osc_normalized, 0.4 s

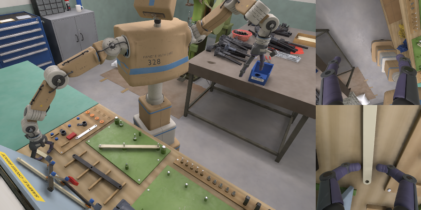R 93 -741 -9, 0 0 -100, -53 84 -1, 31, tips 0 -24 130, 0 24 130. L 446 308 434, 0 0 -100, 0 -100 0, 126, tips 0 75 146, 0 -74 147. Base. Camera 985 -562 900, -68 41 -61, 49 87 3

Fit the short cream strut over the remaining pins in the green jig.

[0.000, 0.000, 0.000, 0.000, 0.000, 0.000, 0.68, 0.000, 0.034, -0.001, 0.000, -0.034, 0.000, 0.000, 0.000, 0.000, 0.000, 0.000, 0.000, -1.00, 0.000, 0.000, 0.000, 0.000, 0.000, 0.000, 0.000, 0.000, 0.000]
